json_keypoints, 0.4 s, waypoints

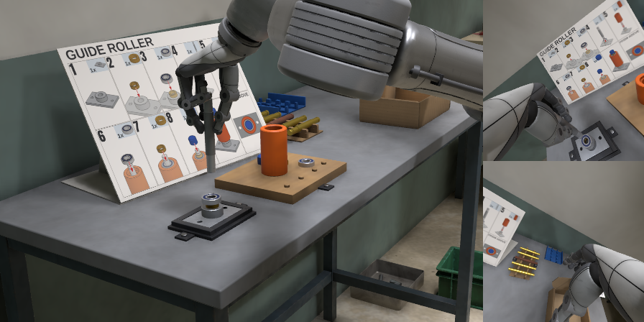R 609 -159 326, 0 0 -100, 98 -18 0, 104, tips 9 -10 133, 25 112 135, 7 113 135, -11 113 131. L 536 406 167, 5 1 -100, -98 -20 -5, 7, tips 16 -38 134, 26 -58 135, 7 -63 135, -11 -46 60. Camera -243 1112 446, 67 -67 -31, -71 -70 -4
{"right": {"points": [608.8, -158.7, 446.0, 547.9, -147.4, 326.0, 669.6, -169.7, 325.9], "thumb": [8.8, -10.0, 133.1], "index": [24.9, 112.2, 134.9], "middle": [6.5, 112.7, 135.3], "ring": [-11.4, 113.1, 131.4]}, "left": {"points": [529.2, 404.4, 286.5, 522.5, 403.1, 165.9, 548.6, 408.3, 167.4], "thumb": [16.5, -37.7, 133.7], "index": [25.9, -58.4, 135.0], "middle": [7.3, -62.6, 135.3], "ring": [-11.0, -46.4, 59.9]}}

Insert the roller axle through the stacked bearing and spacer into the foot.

{"right": {"points": [609.7, -159.3, 445.3, 548.8, -147.9, 325.4, 670.4, -170.2, 325.3]}, "left": {"points": [527.4, 408.7, 252.5, 523.8, 408.3, 132.1, 543.3, 412.3, 133.2], "thumb": [17.5, -50.7, 129.7], "index": [23.8, -53.7, 133.3], "middle": [6.7, -54.8, 131.5]}}
